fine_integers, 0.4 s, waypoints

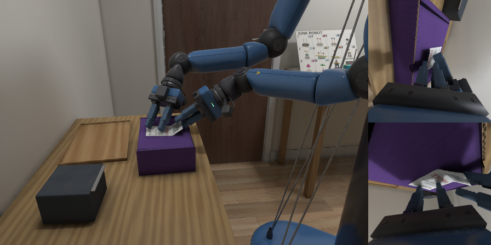R 589 36 896, 31 64 -70, -92 38 -5, 34. L 511 23 903, 84 14 -53, 52 9 85, 14. Base. Camera 442 775 1211, 7 -92 -38, -100 -7 -3
58850,3636,89577,-13637,19876,5037,3387,51144,2265,90268,14846,17661,9756,1431,0,0,0

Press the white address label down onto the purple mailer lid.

58803,3607,89244,-13694,19911,4983,3388,47574,5791,93275,14846,17656,9754,3433,-3,-6,0
